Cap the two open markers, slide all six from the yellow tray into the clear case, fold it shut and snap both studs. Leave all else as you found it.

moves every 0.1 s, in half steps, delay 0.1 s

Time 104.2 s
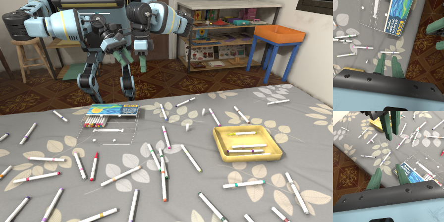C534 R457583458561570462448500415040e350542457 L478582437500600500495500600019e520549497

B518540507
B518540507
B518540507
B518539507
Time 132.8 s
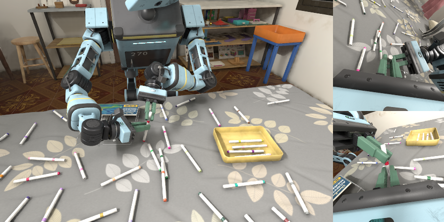C534 R481624396581529551554500416010e400598435 L482617395494557418405473488016e549614474

L500490504
L503476524
R500502500 L510458547500502500490e518494498
R498476500500502502500 L531460559503508496500e543492505
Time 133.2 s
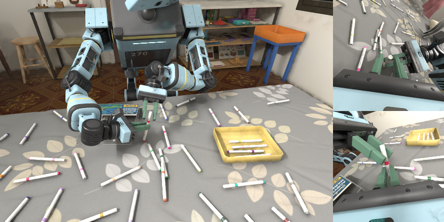C534 R481624396580529552554500416010e400598435 L483615396494557418405473488030e549614474

R496448498502504504500 L558474560509516491500e566490516
R492446497505514509500 L579492555512524486500e592488531
R485470496508524517500 L594508545514528484500e608484543
R479490494513528521500 L602516540514530484500e613478555
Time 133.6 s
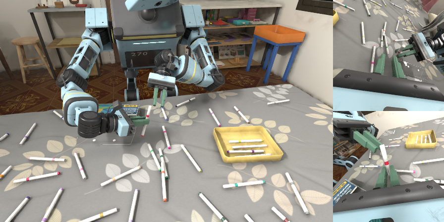C534 R480616396582532548550503413010e394596435 L493609409489561422402479497020e562612477

R479498494513528521500 L602518542514530484500e610470563
R479504494513530521500 L602518542516530482500e605460568
R479508494511530521500 L602516542516530482500e595454573
R479512496511530523500 L602516542516530484500e590450578
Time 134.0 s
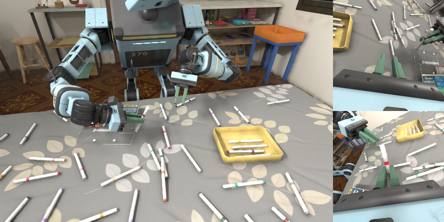C534 R475615395585541533528518406010e381594438 L515612418481571433402490518020e586606490

R479510496513528523500 L602518544516530484500
R477510495513528521500 L604518544514530482500
R477510495511530521500 L602516542514530484500
R477512497511530523500 L602516542516530484500
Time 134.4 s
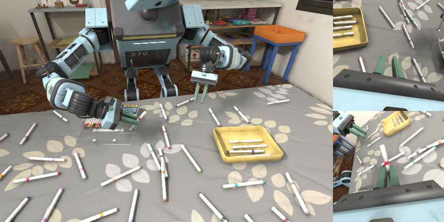C534 R471618394583552519503529404010e373590440 L538616427477581446408499538020e604595508

R475512497513528523500e474468503 L604516542516530482500
R475510495513528521500 L602516544514530482500
R475510495513530523500 L604516544514530484500
R475512497513530523500 L606516544516530484500
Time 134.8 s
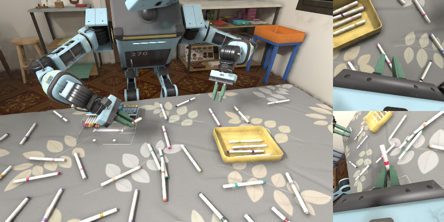C534 R466620393576564506477536409010e367584441 L560619436477589460419505558020e612583523

R475510497511530523500 L604514544516530482500
R475510497511530523500 L604514544516530482500
R476510499513528523500 L606516544516530482500
R476512499513528521500 L604516542514530484500
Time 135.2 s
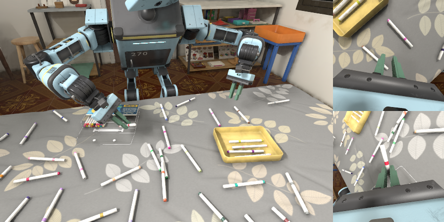C534 R460622393565576496451537421010e364579442 L583622446481595475434507575020e615575533

R474510499513530521500 L604514542514530484500
R474510499513530523500 L606514544514530482500
R474510499513530523500e505478491 L606514544514530482500
R474512501513528523500 L591512537514526484500
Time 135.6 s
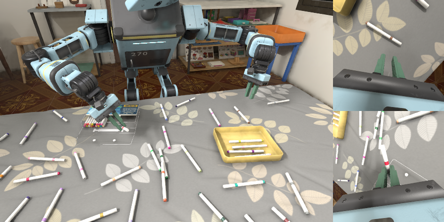C534 R455625392550586491430535438010e364575441 L606625455489599489454505588020e616570538

R474510499511530523500 L576510529512522486500
R474510501511530523500 L553506520507516491500
R474508501513530523500 L536504514505510493500
R472508501513528523500 L529502511503506494500
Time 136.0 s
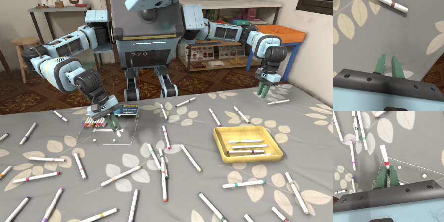C534 R449627393533594490413526458010e366572439 L622627462497600498469501595020e616569539

R472510501513528521500 L523504509503506496500
R474508501511530521500 L515502506
R474508503511528523500
R478506503510524519500
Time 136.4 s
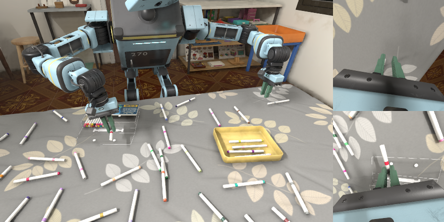C534 R443629393516599493403514481010e369570437 L627628464500600501473499596020e616569539

R484504502508518513500e513490492
R490504501505512509500
R492502501503508508500
R492502501503508506500
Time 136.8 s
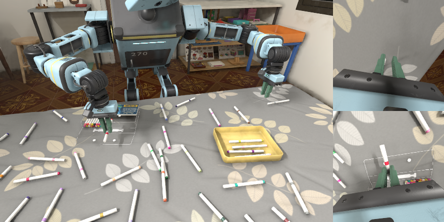C534 R439630393504600498400504496010e372569435 L627628463500600501473499596020e616569539

R494502501503508506500
R496502500
hold
hold
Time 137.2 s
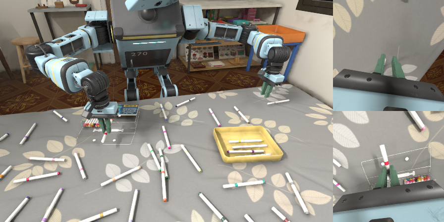C534 R438630393500600500400500501010e373569434 L627628463500600501473499596020e616569539

hold
R495520493 L523520503
R492538485502500500500 L543540507
R495542489 L547552506500502500500
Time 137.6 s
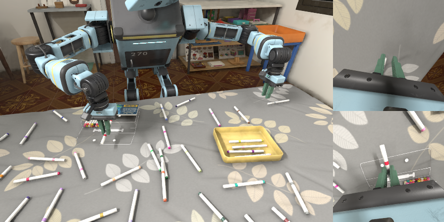C534 R437633392500600500400500501010e373569434 L630631464500600501473499596020e616570539

R498532502 L539550505e499508492
R500520532 L523546503
R499512559 L510536501498500500480
R500510570e470500516 L502524502
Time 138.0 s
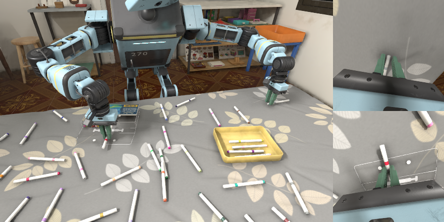C534 R437639396500600500400500501010e373573435 L637641465500600500474500597020e616572537

R500512566e475498513
R501508556
R501508544502500500510
R499504524
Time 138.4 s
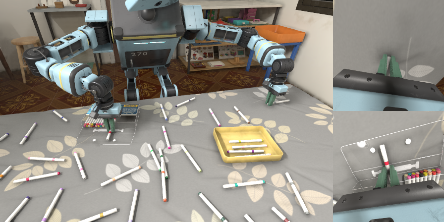C534 R437641409500600500400500501010e367573438 L637642465500600500474500597010e616573537

hold
R500500500500500500500
R502500496
R501500474506500499500
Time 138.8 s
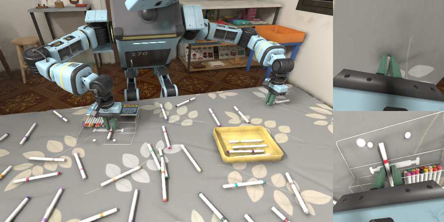C534 R437642411500600500400500501020e366574439 L638642465500600500474500597010e615573537

R502500447510500499500 L498500498
R502500431514500500500 L487476494
R500502430514500500500 L476448485
R498500436512500501500 L472428481
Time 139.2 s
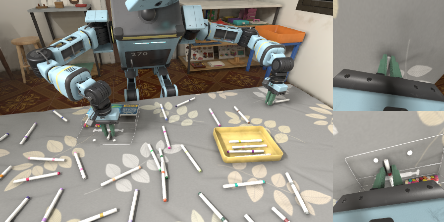C534 R437642400500600509400500501020e371574436 L636639464500600500474500597010e616572537

R500500450508500501500e540494481 L467422478500498500500
R501500472504500500500e523494489 L458430471500494500500
L445442462500488500500
R500502500500500500500 L430464454498478500500
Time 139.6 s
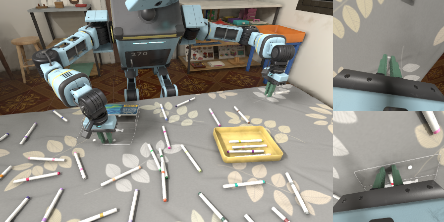C534 R437642391501599515400501501020e379574432 L627624458500600499471501596010e616571535

R500500500500500500480 L419482445496470502500
L412496442496468502500
L412500440496466502500
L412500442496466502500e485526441
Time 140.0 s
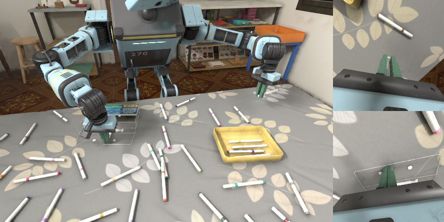C534 R437642391501599515400501501000e379574432 L610620447499600497451502587010e614576526

L412500442496466502500
L410500440496464502500
L412502442496466502500
L412500440494466503500
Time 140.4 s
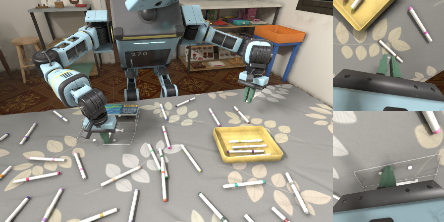C534 R437642391501599515400501501000e379574432 L591620434498600494430503571010e610582512

R500500504 L412500442496466502500
R501500522 L412500442496464502500
R499500542 L414500442496464500500
R499500555 L412500442496466500500e453500431
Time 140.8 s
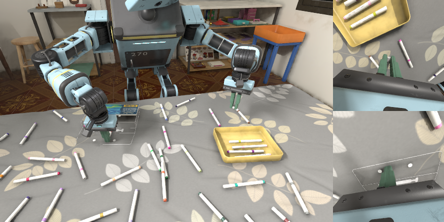C534 R437642394501599515400501501000e378574433 L572620421499600491414504551010e601588496

R499500561 L410500440494466503500e453488431
R499500561 L414498442494466503500e448494434
R501500558 L412500442496464502500e436504435
R500500546 L412500442496464502500e430504438
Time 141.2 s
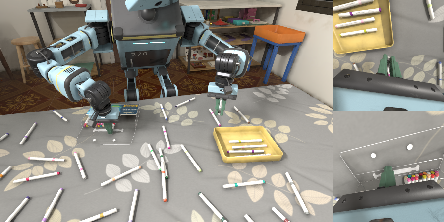C534 R437642407501599514400501501000e371574436 L553620409500599488404504527010e590588482

R500500534 L412500442494466501500
R500500518 L414500442494466501500
R500496502 L412500442496466502500
R499484478 L412500442496466502500
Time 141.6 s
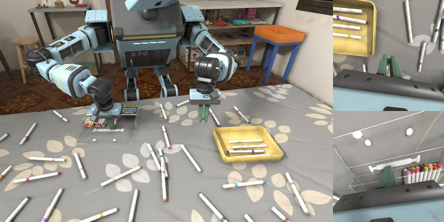C534 R437642413501599514400501501000e368574438 L534620396502599486400503501010e574588468

R497468460500500500530 L414498442494466501500
R492444467 L415500444494466501500
R484426484e488464501 L417504448496468502500
R477418497498498500500e481460506 L434510458496478502500
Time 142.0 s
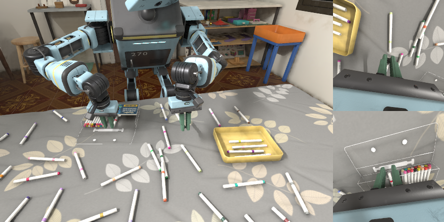C534 R436633407501599514400501501025e369572437 L515620384505599484403501475010e553584458

R472418503498494500500e475460511 L454514469496488500500
R465436508494484501500 L478512483
R459454509490476499500
R473478507494484499500 L500500500500500500500
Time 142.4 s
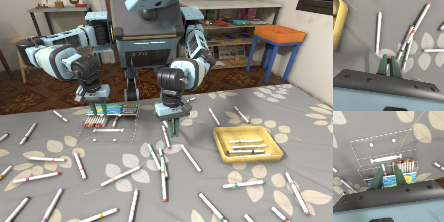C534 R429617408500599511400501493030e363564439 L507623378506598483406500467010e539581455

hold
hold
hold
R482500504494484499500
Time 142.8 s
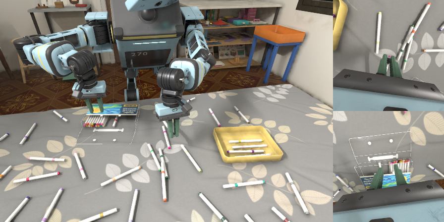C534 R427615408500600509401501488030e360562442 L507623378506598483406500467010e539581455

R466500506488472497500
R465498506488472497500
R476500505492478499500
R488500501496488500500
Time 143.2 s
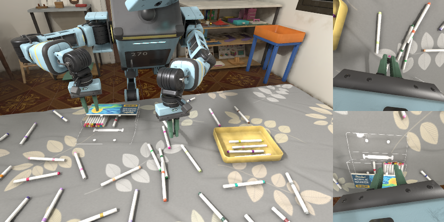C534 R421615410500600502404501471030e354562446 L507623378506598483406500467010e539581455

R496500500
R498500500
R498500500500500500500
R500500500
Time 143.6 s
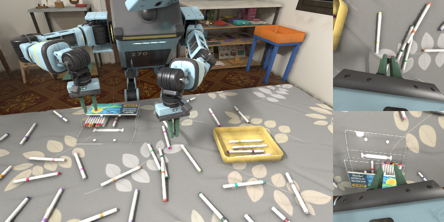C534 R420615410500600500405500468030e353563448 L507623378506598483406500467010e539581455

B500500499
B499500491
B497500475
B495499458
B494499445
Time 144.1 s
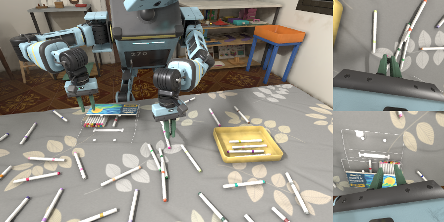C534 R415615412500600501404500471030e349563452 L501623378505598483405500470010e536581453

B493499436
B493500433
B493500437
B494500445
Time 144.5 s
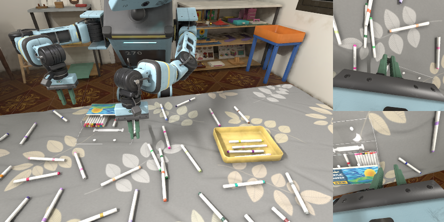C534 R388615426500600500401500489030e331563477 L466623377502598482401500488010e514581445

B496500458
B498500474
hold
hold
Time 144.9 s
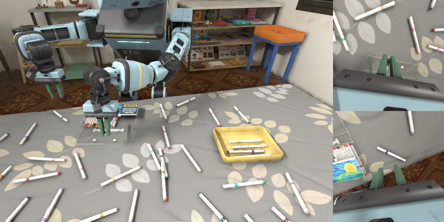C534 R371615439501600500400500502030e321563497 L442623380500598482400500501010e498581441

hold
hold
hold
L505524489500498500500
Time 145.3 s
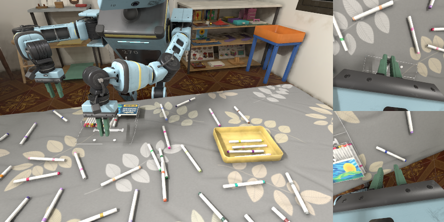C534 R371615439500600500400500502030e321563497 L442623380500598482400500501010e498581441

L510548481
L508552487500498500500
L504538502500498500500
L501528528508500501500
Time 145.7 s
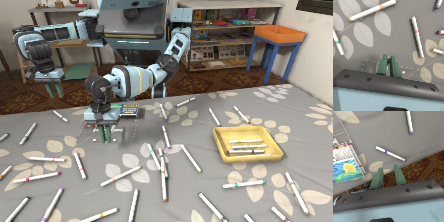C534 R371615439500600500400500502030e321563497 L443630377500598482400500500010e497583442

L500524552518500500500
L500524570522500499500
L499522577522500499500
L501520578516500500500
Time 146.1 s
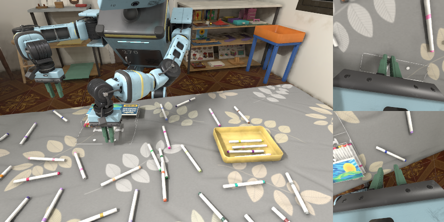C534 R371615439500600500400500502030e321563497 L443636387500600492400500500010e500589443

L501516576508500501500e535540510
L500512568
L501510558
L500508548
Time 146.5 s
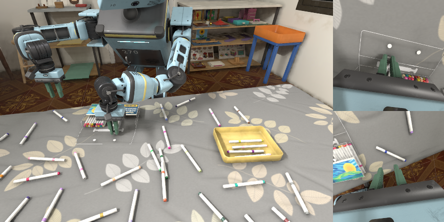C534 R371615439500600500400500502030e321562497 L443640403500600499400500500010e507598445

L500506536502500500510
L498504520
hold
L500500502
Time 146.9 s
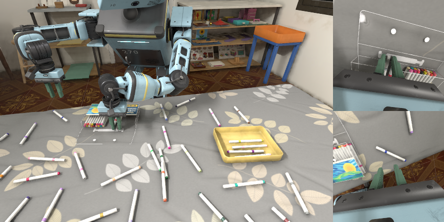C534 R371615439500600500400500502030e321562497 L443641411500600500400500500020e509602447

L500500498502500500500
L501500488510500499500
L499500476516500500500
L501500472518500500500
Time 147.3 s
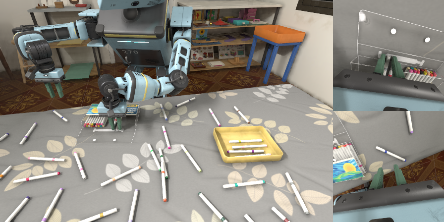C534 R371615439500600500400500502030e321562497 L443641410500600503400500500020e508601447

L499500478516500500500
L501500488
hold
L502500498500500500500
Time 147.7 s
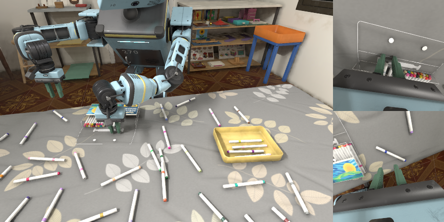C534 R371615439500600500400500502030e321562497 L443641405500599514400500500020e503597446

hold
hold
L500500500500500500480
hold
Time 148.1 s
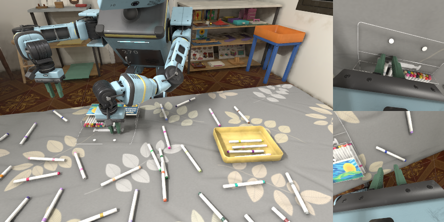C534 R371615439500600500400500502030e321562497 L443641405500599514400500500020e503597445

hold
hold
L498500504
L500500518
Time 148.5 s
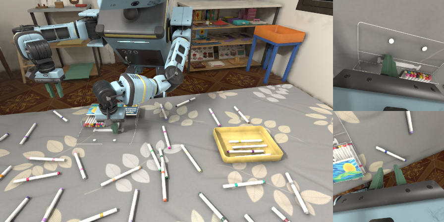C534 R371615439500600500400500502030e321562497 L443641405500599514400500500000e503597445

L500500532e522512501
L500500534e526508499
L499498528e520504498
L500500516e512502499
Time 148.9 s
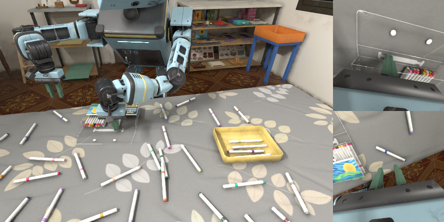C534 R371615439500600500400500502030e321563497 L443641411500599514400500500000e506599446

L500498502
L501484478
L505466459500500500540
L518448462500498500540e508452479
